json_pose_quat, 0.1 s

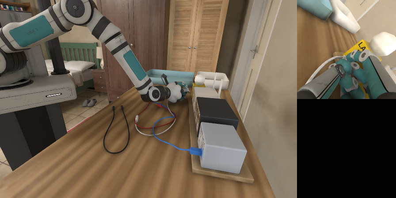R 336 739 886, -4 99 -15, 99 1 -17, 23, tips 0 32 90, 10 -1 143, -3 -11 124, 8 -14 107, -8 0 143. Base. Camera 833 140 1162, -75 52 -40, 57 82 1
{"arm": {"position": [0.336, 0.739, 0.886], "rotation": [0.507, -0.571, -0.499, -0.410], "gripper": 0.023, "thumb": [0.000, 0.032, 0.090], "index": [0.010, -0.001, 0.143], "middle": [-0.003, -0.011, 0.124], "ring": [0.008, -0.014, 0.107], "little": [-0.008, 0.000, 0.143]}, "base": [0.000, 0.000, 0.000]}

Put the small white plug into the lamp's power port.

{"arm": {"position": [0.338, 0.743, 0.885], "gripper": 0.031, "thumb": [0.000, 0.028, 0.100], "index": [-0.007, 0.000, 0.132], "middle": [-0.012, -0.016, 0.109], "ring": [0.013, -0.017, 0.093], "little": [0.009, 0.000, 0.131]}}
